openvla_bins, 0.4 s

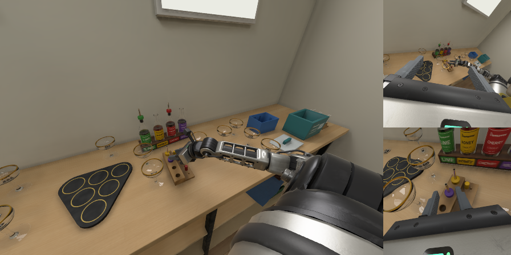R -83 131 617, -72 27 65, 50 -46 74, 40. L -379 -24 -40, 24 -21 95, 97 -6 -25, 110. Base. Head -42 32. Camera 527, 0 -85 -53

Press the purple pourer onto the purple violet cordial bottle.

118 141 144 128 128 128 93 128 128 128 128 128 128 255 128 128 128 128 128
